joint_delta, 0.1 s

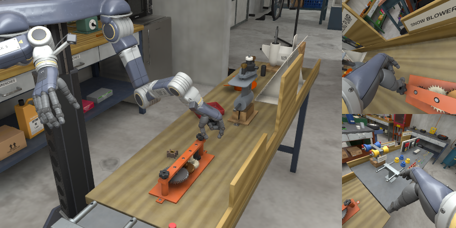R joints 60 91 -73 133 53 -102 122, 444 -220 324, 40 24 -89, 64 -77 8, 96, tips 15 -12 123, 21 106 124, 4 106 125, -13 107 122, -28 104 102. L joints 12 30 -22 86 -22 -96 58, 550 269 94, 0 0 -100, -57 -82 0, 17, tips 16 -29 122, 15 -79 126, 6 -44 74, -10 -40 66, -22 -40 59. Torso joints 594. Base. Camera 1270 -584 735, -66 60 -44, 68 73 -2

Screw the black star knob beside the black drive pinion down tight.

R501500502502501499500500t500500500i500500500r500500500 L493493496509495493509513t506514502i500500500m500500500r500500500l500500500 B500500500
